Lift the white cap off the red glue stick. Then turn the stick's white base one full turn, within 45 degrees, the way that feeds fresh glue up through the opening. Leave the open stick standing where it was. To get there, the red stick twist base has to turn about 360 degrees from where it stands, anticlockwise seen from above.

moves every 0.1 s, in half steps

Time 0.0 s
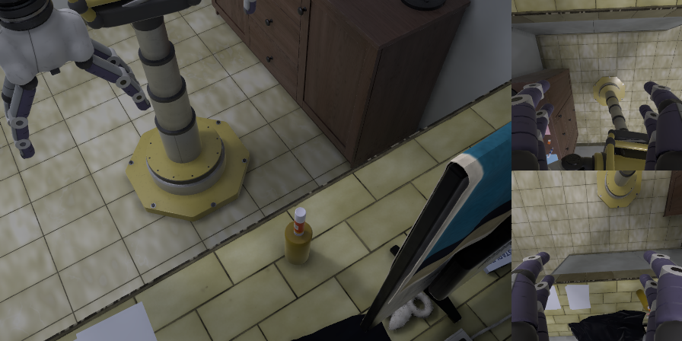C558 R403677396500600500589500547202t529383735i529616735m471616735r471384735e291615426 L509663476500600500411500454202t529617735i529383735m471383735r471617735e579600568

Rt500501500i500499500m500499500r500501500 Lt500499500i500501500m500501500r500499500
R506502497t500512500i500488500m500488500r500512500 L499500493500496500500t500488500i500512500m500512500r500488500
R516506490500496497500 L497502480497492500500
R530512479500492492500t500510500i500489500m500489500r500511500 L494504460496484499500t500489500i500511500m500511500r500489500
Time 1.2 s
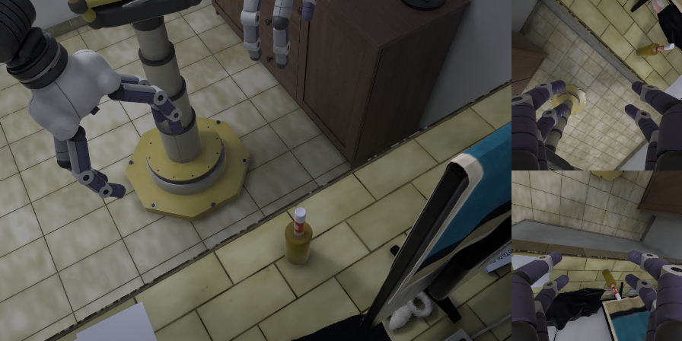C558 R432686379538592501564473572141t529413735i529579735m471579735r471421735e292633417 L503666437502599485470486406142t529588735i529421735m471421735r471579735e565592550

R554518466487478462500t500509500i500489500m500489500r500511500 L490504414479440510500t500491500i500511500m500511500r500488500e483494472
R552520467487480462500t500509500i500488500m500488500r500512500 L493506414477440511500t500491500i500512500m500512500r500488500e493508468
R552520467487480462500t500509500i500488500m500488500r500512500 L497506415477440514500t500490500i500512500m500512500r500488500e489504475
R549518470486482463500t500510500i500488500m500488500r500512500 L497504421479442516500t500490500i500512500m500512500r500488500e477490483
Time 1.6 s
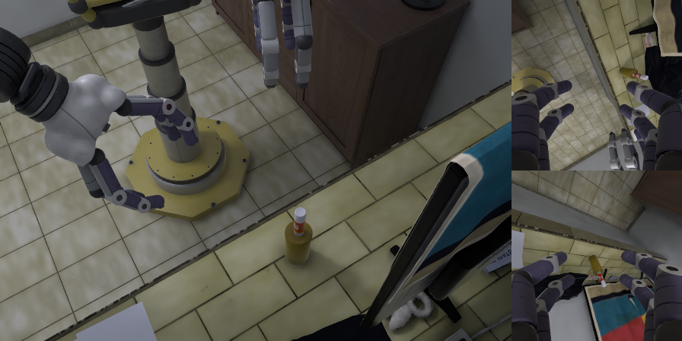C558 R444690372559581502543467584115t529424735i529565735m471565735r471436735e288647413 L501668419503596474515474405116t529576735i529435735m471435735r471565735e560591542

R548516472483482463500t500510500i500488500m500488500r500512500 L498502422479444516500t500490500i500512500m500512500r500488500
R548516472481484462500t500510500i500488500m500488500r500512500 L500502421477444517500t500491500i500512500m500512500r500488500
R549520473481484462500t500511500i500488500m500488500r500512500 L503504421479444518500t500489500i500512500m500512500r500488500e496512473
R549520473480486463500t500512500i500488500m500488500r500512500 L504504422479444521500t500489500i500512500m500512500r500488500e498516470
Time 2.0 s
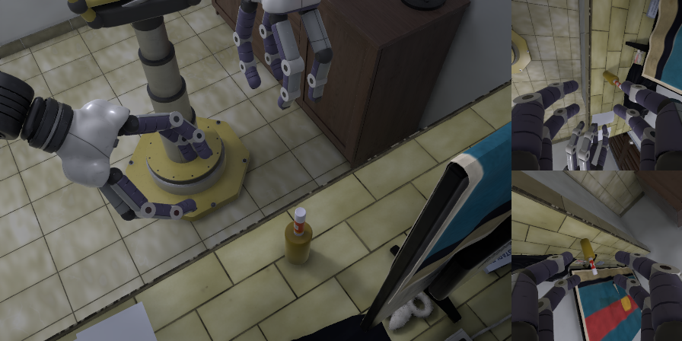C558 R454692367574567501526469591092t529436735i529553735m471553735r471448735e285662410 L501668404505594465551468420093t529566735i529447735m471447735r471553735e555590537

R554522471480486463500t500512500i500489500m500489500r500505500 L507506419479444524500t500488500i500511500m500511500r500489500e490506476
R554522471480488463500t500512500i500494500m500494500r500506500 L507504422479446524500t500488500i500506500m500506500r500494500
R555524473479490462500t500512500i500496500m500496500r500504500 L505506424479446524500t500488500i500504500m500504500r500496500e493510476
R564526473476490462500t500501500r500502500 L510510419477444526500t500488500e500520469
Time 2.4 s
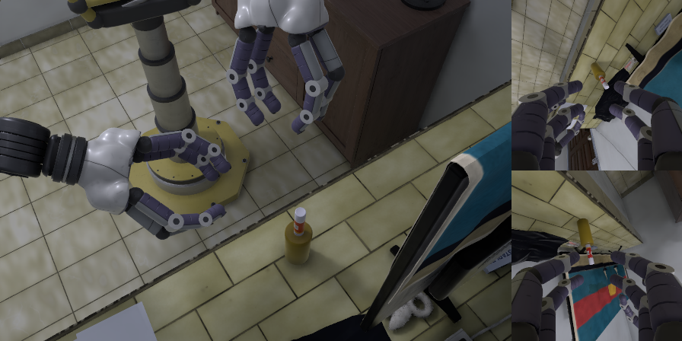C558 R467696361589545502508481598065t529453735i529543735m471543735r471457735e287680408 L503669385506589454586473458066t529548735i529457735m471457735r471543735e551591530

R569530473476492462500t500508498i500485497m500485497r500515497 L512516417477446528500t500492498i500514497m500514497r500486497e494516469
R572528473479494465500t500505500i500499500m500499500r500501500 L511518415477450528500t500495500i500501500m500501500r500499500e490514470
R576528477480496466500t500514497i500485496m500485496r500516496 L510520414479450530500e500530460
R575526481483498472500t500502501i500507501m500507501r500494501 L510528419479456527500e501532459
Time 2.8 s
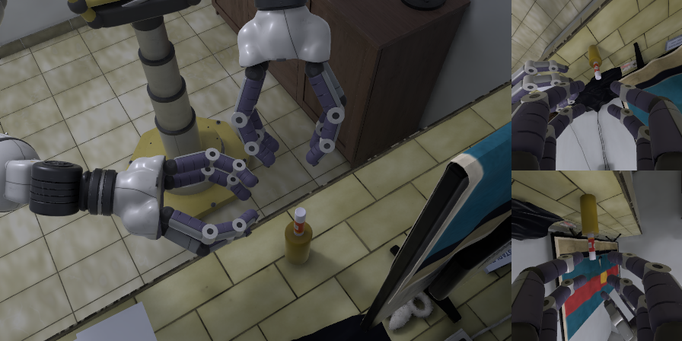C558 R483701356597525503499495600046t529461733i529533733m471533733r471467733e298702407 L505673367507584446599489496056t529542735i529460735m471460734r471540734e549596520

R566524484487502479500 L514534432483468523500e498522470
R548514494491504486500 L507526456487480516500e496512482
R534506500 L504516473489488509500e499506490
R520502500 L503512486493492504500
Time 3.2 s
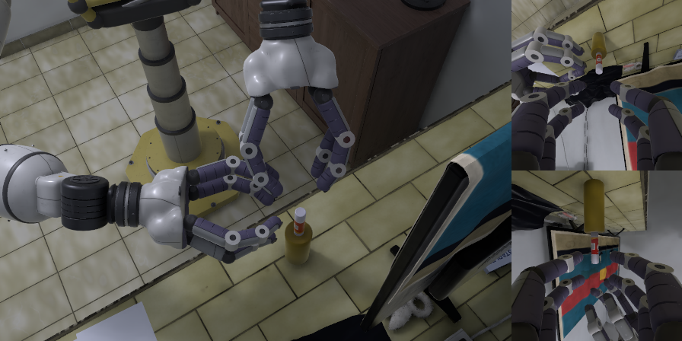C558 R492704354598518502498500600057t529459735i529541734m471541734r471459734e308712409 L506678358507581442599499510057t529542735i529459735m471459735r471541735e548600515

R510502499
L500500500
hold
Rt500501500i500499500m500499500r500501500
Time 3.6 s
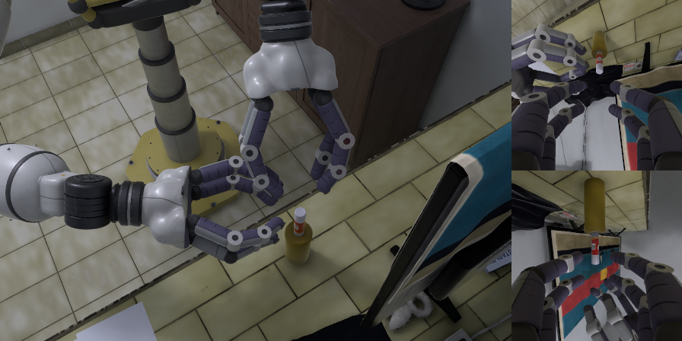C558 R493704354598517500500500600057t529458735i529541734m471541734r471459734e309712408 L506679357507580440599500512057t529542735i529459735m471459735r471541735e548600515

R507502499t500505500i500496500m500496500r500504500
R517504497
R533508496t500505500i500496500m500496500r500504500
R547512496t500505500i500496500m500496500r500504500 L501500499
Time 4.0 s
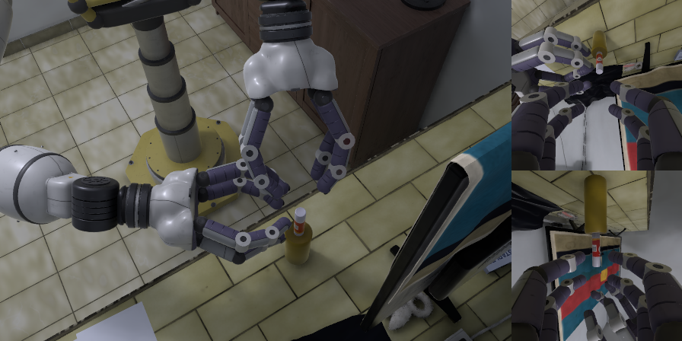C558 R498705353598517501499500600048t529464735i529537734m471537734r471463734e312713408 L506679357507580440599500512057t529542735i529459735m471459735r471541735e548600515

R551512497500500500500t500505500i500496500m500496500r500504500
R544508498t500505500i500496500m500496500r500504500
R533506498t500505500i500496500m500496500r500504500
R524504498t500505500i500496500m500496500r500504500
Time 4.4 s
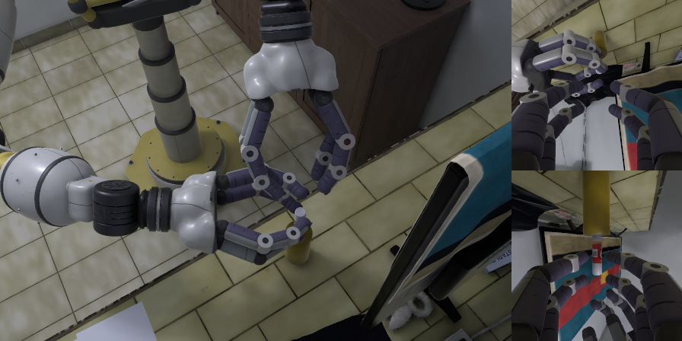C558 R506707353598517501499500600036t529471735i529532734m471532734r471467734e322713409 L506679357507580441599500512057t529542735i529459735m471459735r471541735e548600515

R516504501t500505500i500496500m500496500r500504500
Rt500505500i500496500m500496500r500504500
Rt500505500i500496500m500496500r500504500
Rt500505500i500496500m500496500r500504500
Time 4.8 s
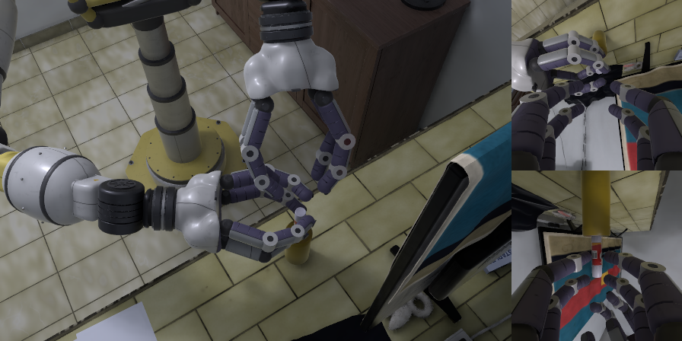C558 R508707353598517501499500600025t529477735i529528734m471528734r471472734e324713409 L506679357507580440599500512057t529542735i529459735m471459735r471541735e548600515

Rt500505500i500496500m500496500r500504500
Rt500505500i500496500m500496500r500504500
Rt500505500i500496500m500496500r500504500
Rt500499500i500501500m500496500r500499500
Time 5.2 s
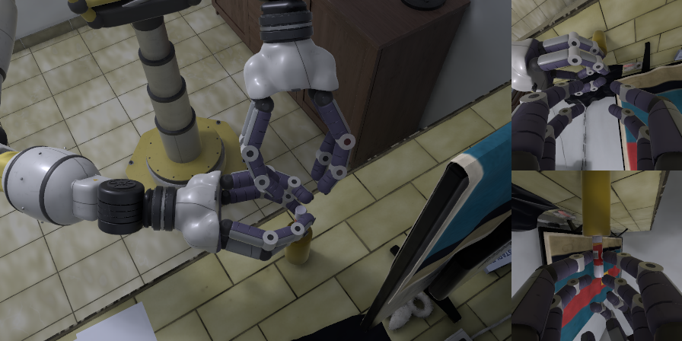C558 R508707353598517501499500600019t529481735i529525735m471524734r471476734e323713409 L506679357507580440599500512057t529542735i529459735m471459735r471541735e548600515

Rt500499500m500496501
Rm500496501
Rm500496500
Rm500494499
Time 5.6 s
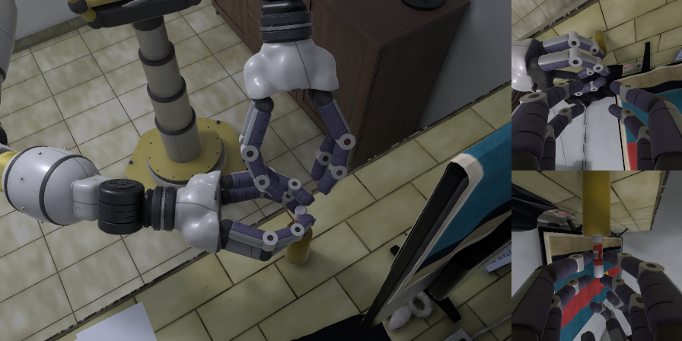C558 R508707353598517501499500600021t529480735i529526734m471519735r471474734e323713409 L506679357507580440599500512057t529542735i529459735m471459735r471541735e548600515

Rm500494499
Rm500495500
Rm500496500
Rm500496500
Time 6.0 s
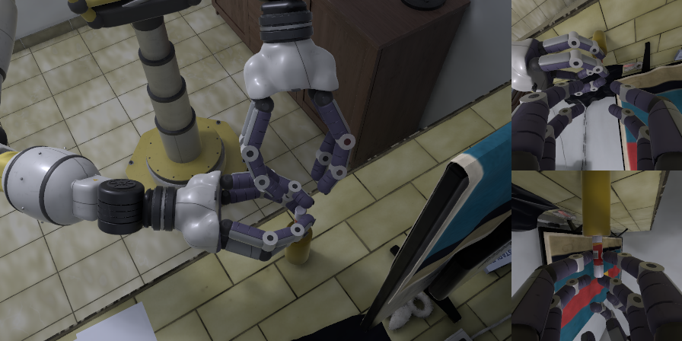C558 R508707353598517501499500600021t529480735i529526734m471513734r471474734e323713409 L506679357507580440599500512057t529542735i529459735m471459735r471541735e548600515

Rt500502499i500499500m500499500
Rt500514494i500481493m500483492r500519493
Rt500506499i500495500m500498500r500504500
Rt500499500i500501500r500502501
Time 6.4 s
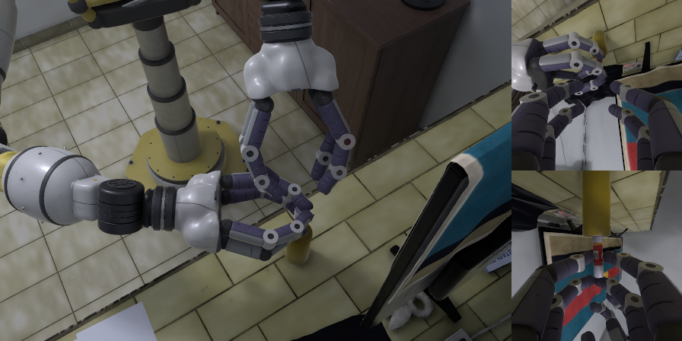C558 R508707353598517501499500600017t529483734i529525735m471506732r471481732e323713409 L506679357507580440599500512057t529542735i529459735m471459735r471541735e548600515

Ri500502501r500499503
Rt500499500
Rr500504501
Rr500505500
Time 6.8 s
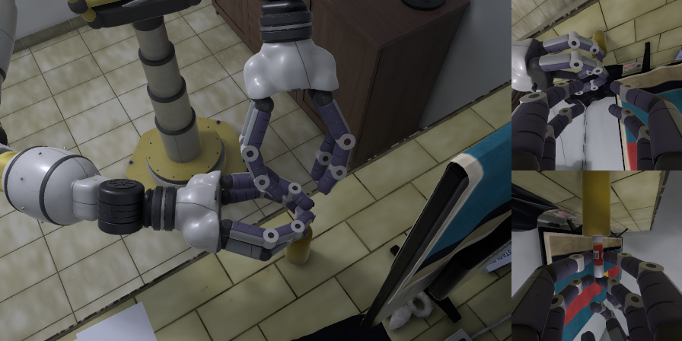C558 R508707353598517501499500600020t529481735i529527735m471509734r471482735e323713409 L506679357507580440599500512057t529542735i529459735m471459735r471541735e548600515

Rr500505500
Rr500506500
Rr500506500
Rr500506500
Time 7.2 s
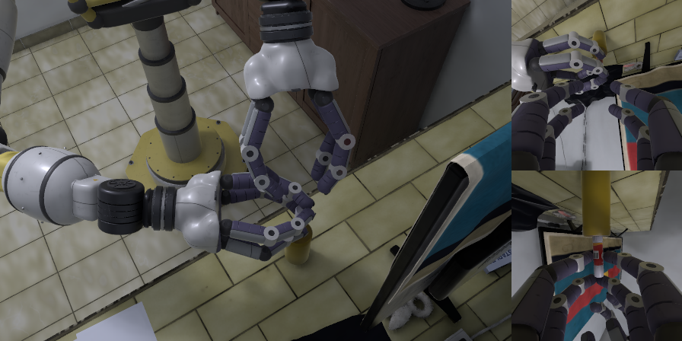C558 R508707353598517501499500600020t529481735i529527735m471510735r471487735e323713409 L506679357507580440599500512057t529542735i529459735m471459735r471541735e548600515

Rt500513495i500481493m500482492r500518491
Rt500525489i500463484m500465481r500534481
Rt500533483i500453476m500453471r500544471
Ri500455477m500455472r500544473
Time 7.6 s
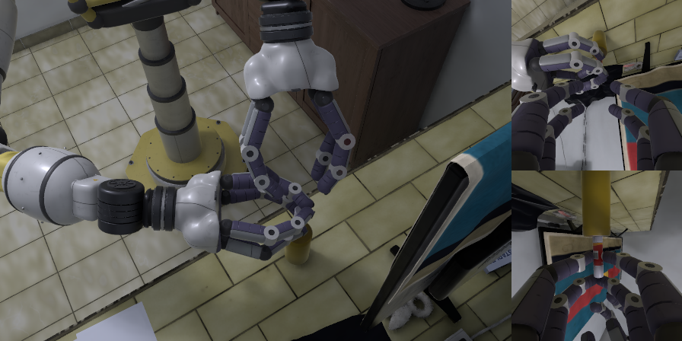C558 R508707353598517501499500600014t529484734i529523734m471508734r471490734e323713409 L506679357507580440599500512057t529542735i529459735m471459735r471541735e548600515

Ri500455477
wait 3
Rm500507499r500492499
Rm500508499
Rm500518506r500482506
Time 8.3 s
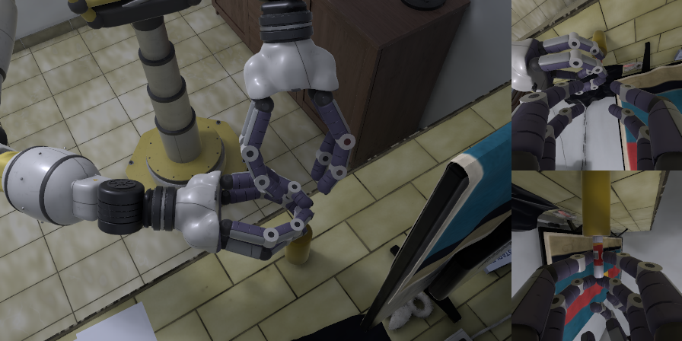C558 R508707353598517501499500600014t529484734i529523734m471511732r471486733e323713409 L506679357507580440599500512057t529542735i529459735m471459735r471541735e548600515

Rm500518506r500482506
Rm500518505r500481505
Rm500519504r500481504
Rm500519504r500481503
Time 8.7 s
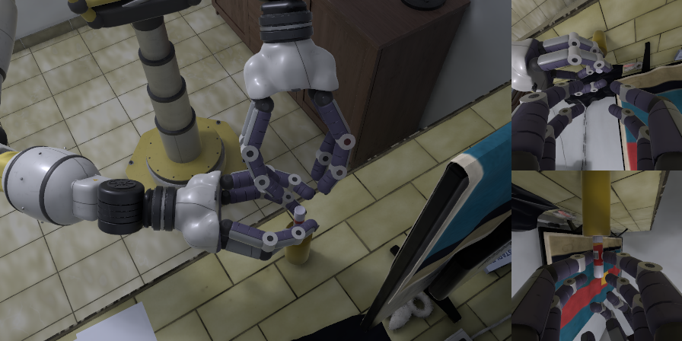C558 R508707353598517501499500600014t529484734i529523734m471536740r471460740e323713409 L506679357507580440599500512057t529542735i529459735m471459735r471541735e548600515

Rm500519503r500481503
Rm500520502r500480502
Rm500520501r500480501
Rm500520501r500480500
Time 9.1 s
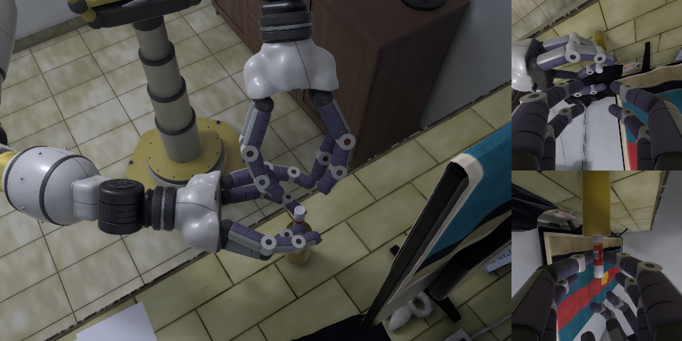C558 R508707353598517501499500600014t529484734i529523734m471560743r471437743e323713409 L506679357507580440599500512057t529542735i529459735m471459735r471541735e548600515

Rm500520500r500480499
Rm500508497r500493497
Rm500513498r500486497
Rm500513497r500486497
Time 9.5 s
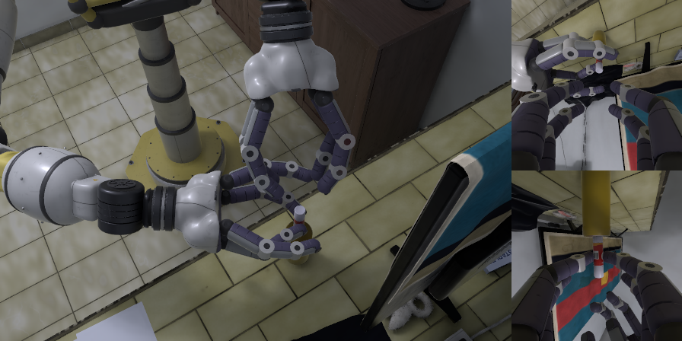C558 R508707353598517501499500600014t529484734i529523734m471576741r471421740e323713409 L506679357507580440599500512057t529542735i529459735m471459735r471541735e548600515

Rm500517498r500483497
Rm500515497r500485497
Rm500514496r500486496
Rm500513496r500488496
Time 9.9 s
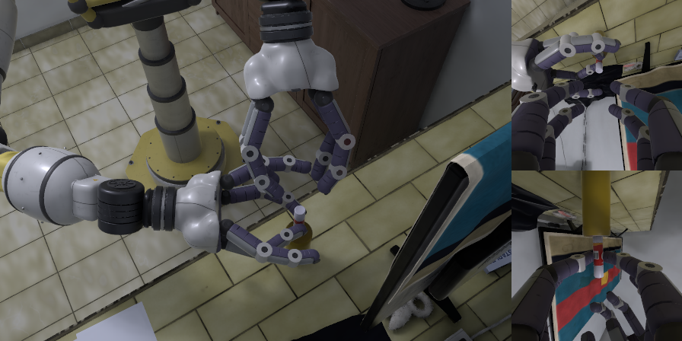C558 R508707353598517501499500600014t529484734i529523734m471595738r471402737e323713409 L506679357507580440599500512057t529542735i529459735m471459735r471541735e548600515

hold
hold
hold
L504512493t500494500i500505500m500505500r500495500
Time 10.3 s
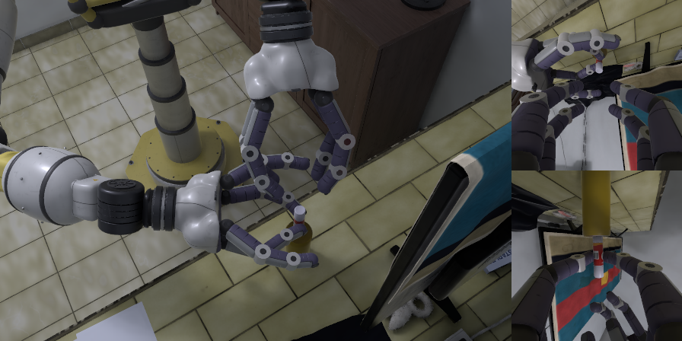C558 R508707353598517501499500600014t529484734i529523734m471601736r471396734e323713409 L506679357507580440599500512057t529541735i529459735m471459735r471541735e548600515

L507528484
R501500499 L508550475t500494500i500505500m500505500r500495500e517542472
L508564469t500494500i500505500m500505500r500495500e522552466
L510572473t500494500i500505500m500505500r500495500
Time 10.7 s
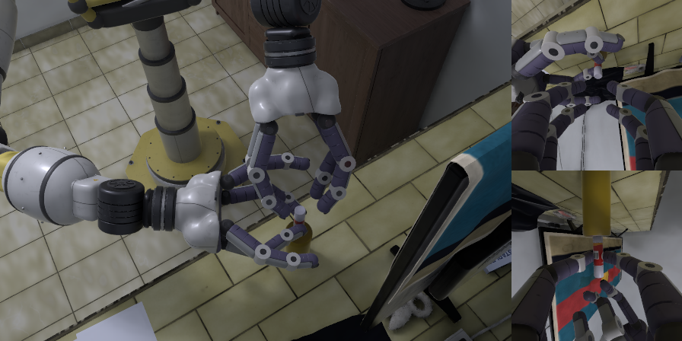C558 R508707353598517501499500600014t529484734i529523734m471601736r471396734e323713409 L508690352507581441599500512042t529533735i529465735m471465735r471535735e550607509

L507566479t500494500i500505500m500505500r500495500
R497500500 L503548492t500494500i500505500m500505500r500495500
L501532499t500494500i500505500m500505500r500495500
L500516500t500494500i500505500m500505500r500495500
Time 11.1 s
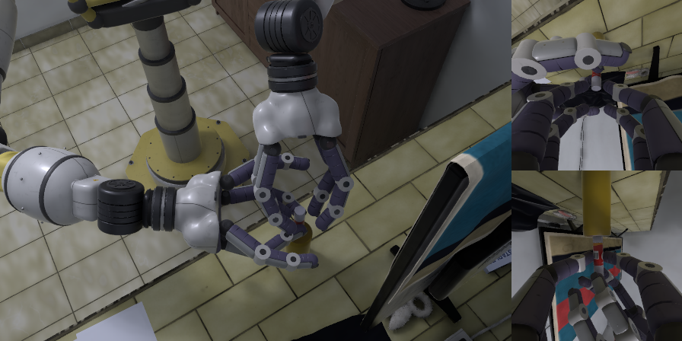C558 R508707353598517501499500600014t529484734i529523734m471601736r471396734e323713409 L509699350507580440599500512029t529525735i529471735m471471735r471529735e551611506

Lt500494500i500505500m500505500r500495500
L499500501t500494500i500505500m500505500r500495500
Lt500498500i500505500m500505500r500495500
Lt500500499i500505500m500505500r500495500
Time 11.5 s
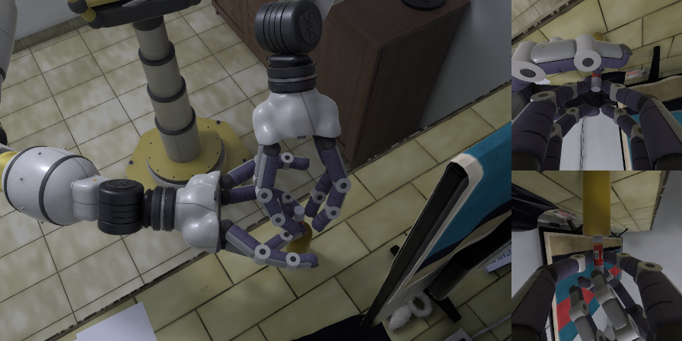C558 R508707353598517501499500600014t529484734i529523734m471601736r471396734e323713409 L509700350507580440599500512020t529521735i529476735m471477735r471523735e551612506

Li500501500m500505500r500495500
Lm500505500r500495500
Lm500505500r500495500
Lm500505500r500495500
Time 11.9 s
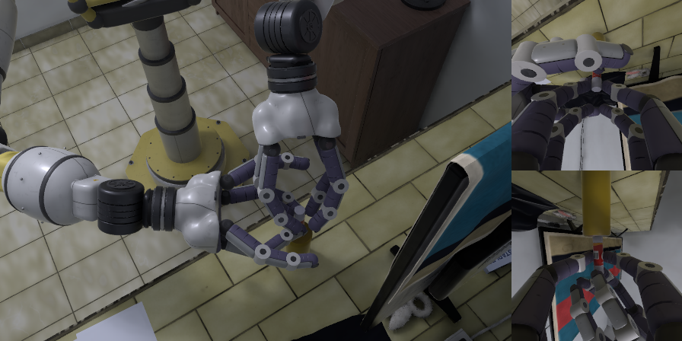C558 R508707353598517501499500600014t529484734i529523734m471601736r471396734e323713409 L509700350507580440599500512021t529522735i529476735m471482735r471517735e551612506

Lm500505500r500495500
Lm500505500r500495500
Lm500505500r500495500
Li500502499m500501499r500499499
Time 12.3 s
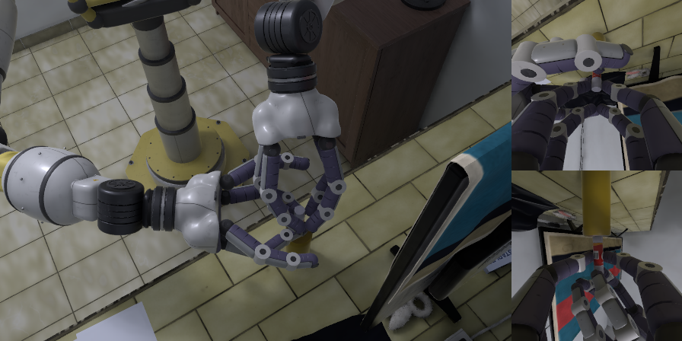C558 R508707353598517501499500600014t529484734i529523734m471601736r471396734e323713409 L509700350507580440599500512021t529522735i529476735m471488735r471512735e551612506

Lt500488495i500519493m500516492r500484492
Lt500476489i500536483m500532482r500468482
Lt500467484i500546476m500543474r500457474
L500500500
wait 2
L500488500t500470485
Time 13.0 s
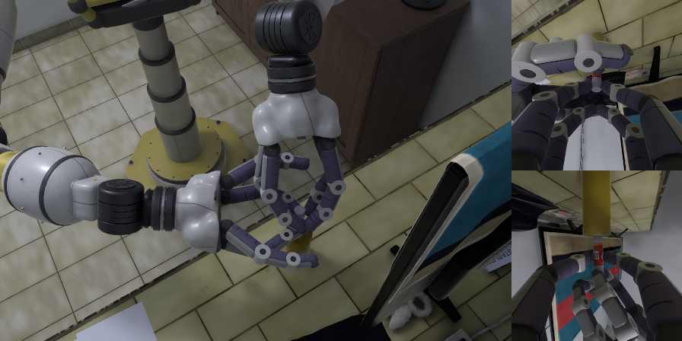C558 R508707353598517501499500600014t529484734i529523734m471601736r471396734e323713409 L509700350507580440599500512015t529520734i529479734m471491732r471509732e551612506

L501478499
L501468499
L500462500
L500460503
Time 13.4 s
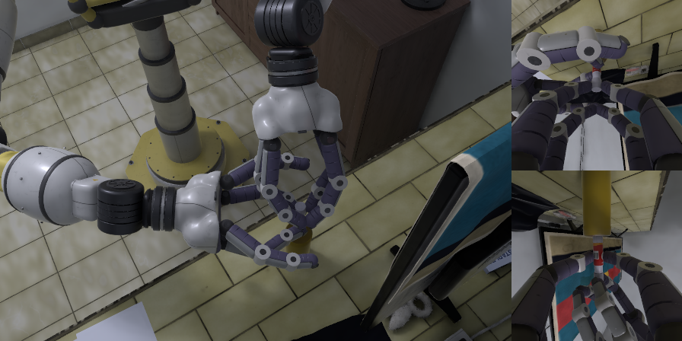C558 R508707353598518501499500600014t530484734i529523734m471601736r471396734e323713409 L509694350507580440599500511015t530520733i529479734m471491732r471509732e551610507

L500470503
L500462500
L500454500
L500456500
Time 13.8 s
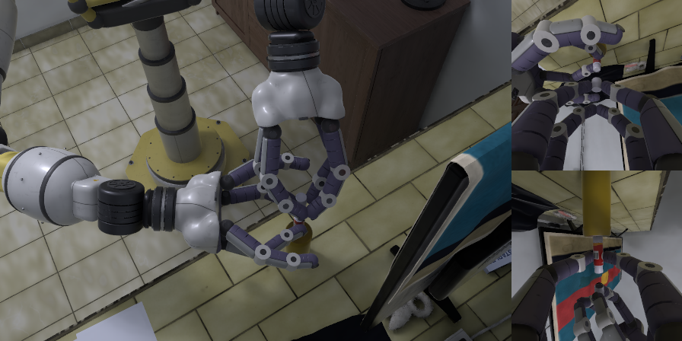C558 R508707353598517501499500600014t530484734i529523734m471601736r471396734e323713409 L509686350507580440599500511015t530520733i529479734m471491732r471509732e551609508

L501470501
L500488500
L500496500
hold
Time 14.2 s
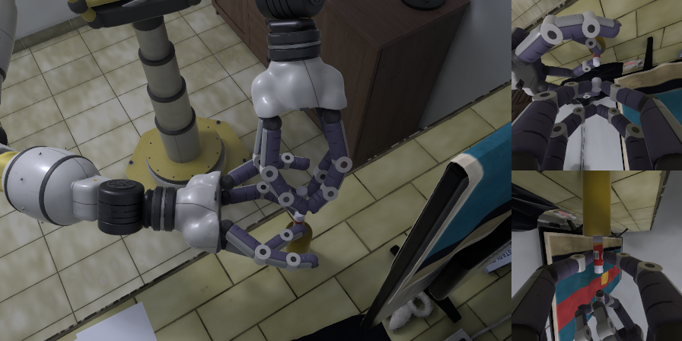C558 R508707353598517501499500600014t530484734i529523734m471601736r471396734e323713409 L509682350507580441599500512015t530520733i529479734m471491732r471509732e550608508

hold
L514496506
L531492511e513494518
L557488520500498500500e524494530
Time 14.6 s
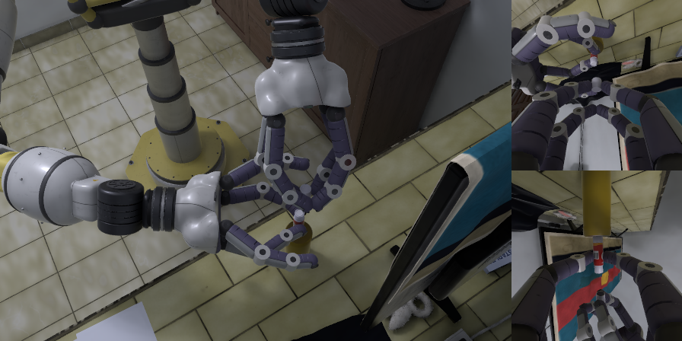C558 R508707353598517501499500600014t530484734i529523734m471601736r471396734e323713409 L512681351507580440599500512015t530520733i529479734m471491732r471509732e551607510

L574490528501496499500e536498535
L588512534501492499500
R501498501 L591538534503492497500
R499486499503500500500 L579570528503490497500e552540518
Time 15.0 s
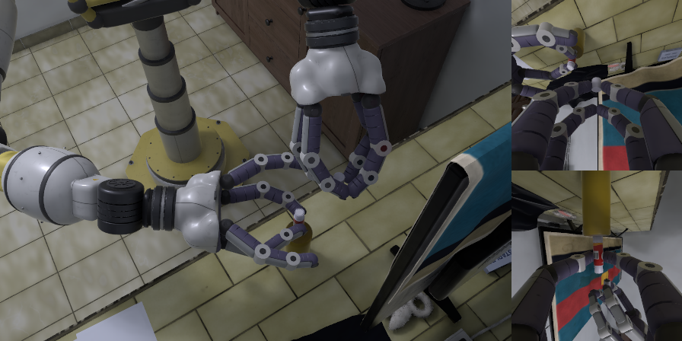C558 R508707353598517501499500600014t530484734i529523734m471601736r471396734e323713409 L529683358511580441599499516015t530520733i529479734m471491732r471509732e560608518

R496472496507500499500 L559590520503490497500e544546504
R489466492525500497500 L538608513503490497500e535552490
R484466487544500496500 L523608508501490496500e527552481
R480470480559500494500 L513612507501490496500e517550474
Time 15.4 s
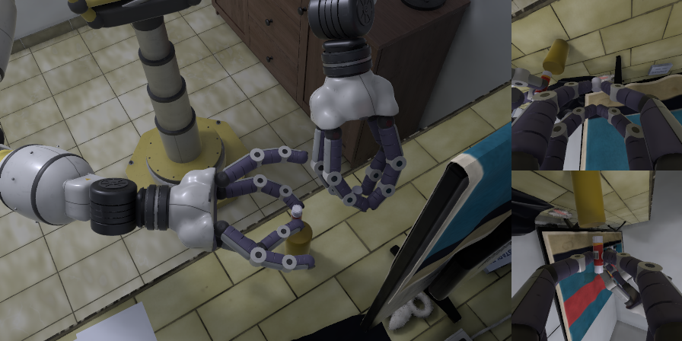C558 R506701352599515503500483598014t530484734i529523734m471601736r471396734e323710408 L539703361516581443597497523015t530520733i529479734m471491732r471509732e569619517

R480476480568500494500 L508616503501490496500e518564470
R477484480569500495500 L503616500e517564469
R479486482571500497500 L501616501501496499500e518570470
R479488482571498497500 L500602500e520572474
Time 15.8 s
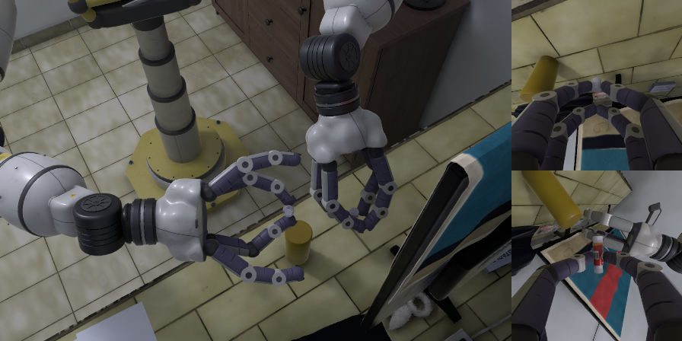C558 R501696348599509509499436577014t530484734i529523734m471602736r471396734e324710408 L540727361521581445596494528015t530520733i529479734m471491732r471509732e572631511

R479494485568496497500 L499588501500498500500
R480498486568494500500 L500566500
R480498489568494500500 L497544500
R480498492566494501500 L499526501
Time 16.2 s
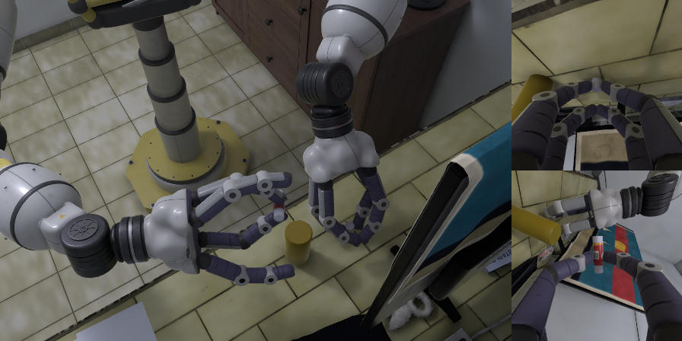C558 R497695345599502515497406535014t530484734i529523734m471602736r471396734e325710408 L540742361521581445596494529015t530520733i529479734m471491732r471509732e574641508

R480502494568492503500 L501520501e510524499
R477500494566490504500 L500512500
R477500497565490505500 L500506500
R476496499559490505500 L500506500
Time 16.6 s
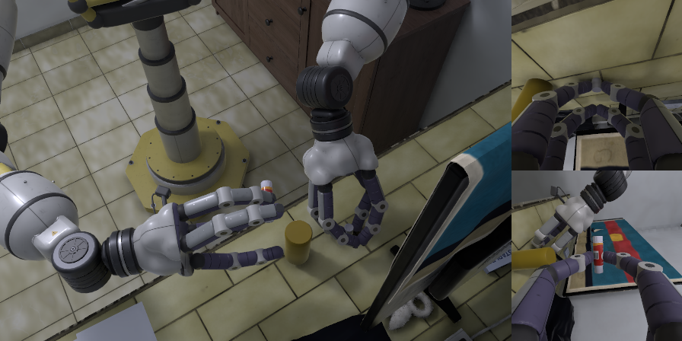C558 R492694345598496521499401485014t530484734i529523734m471602736r471396734e325709408 L540744361521581445596494529015t529520734i529479734m471491732r471509732e575644508

R476498499550490504500
R480496500534492503500
R484498501523494503500
R493498499510498501500
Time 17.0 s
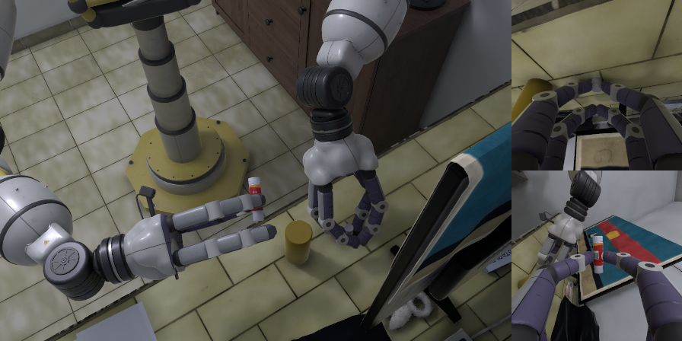C558 R488693345597492524503410457014t530484734i529523734m471602736r471396734e324709408 L540744361521581445596494528015t529520734i529479734m471491732r471509732e575644508

R499500499
hold
R500500500
Lt500476489i500534484m500532483r500468483
Lt500492497i500512496m500511495r500489495
Lt500501500i500499500m500499500r500501500
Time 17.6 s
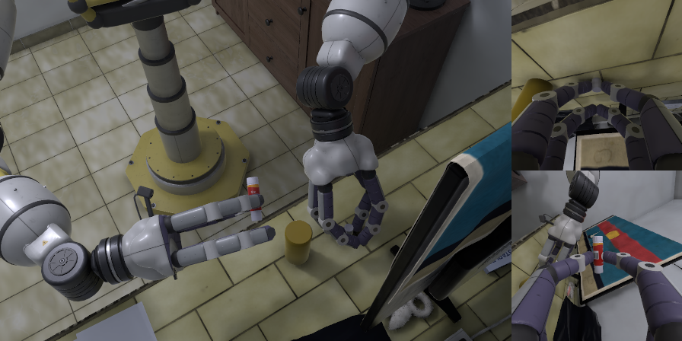C558 R487693345597492524503410456014t530484734i529523734m471602736r471396734e324709408 L540744361521581445596494528016t529520734i529479734m471490733r471509733e575644508

Lt500503500i500497500m500497500r500503500
Lt500504500i500495500m500496500r500504500
Lt500517500i500482501m500478501r500522501
Lt500521500i500476501m500476501r500524501
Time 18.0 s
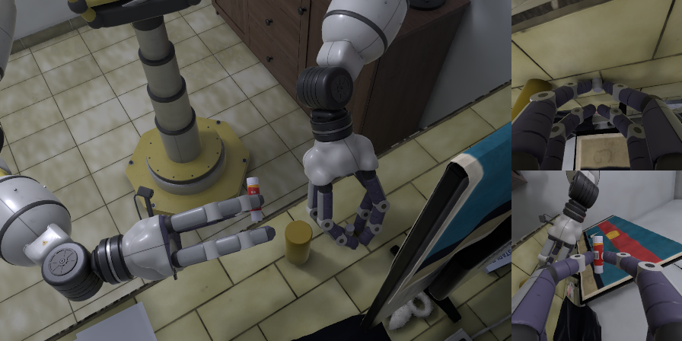C558 R487693345597492524503410456014t530484734i529523734m471602736r471396734e324709408 L540745361521581445596494529026t529528734i529476732m471483733r471516733e575644508

Lt500514500i500474502r500521501
Lt500501500i500478502m500490501
Li500483502
hold
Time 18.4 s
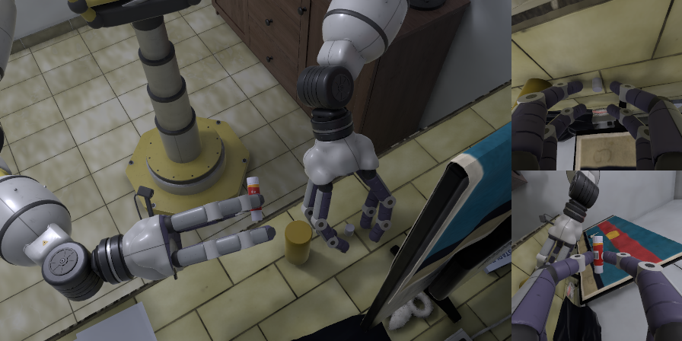C558 R487693345597492524503410456014t530484734i529523734m471602736r471396734e324709408 L540744361521581445596494528057t529539734i529456733m471463735r471537734e576644508

Li500490502r500501500
Li500492503
Li500493503
Li500494503
Li500495503
Li500496503
Li500496503
L501506499i500496503
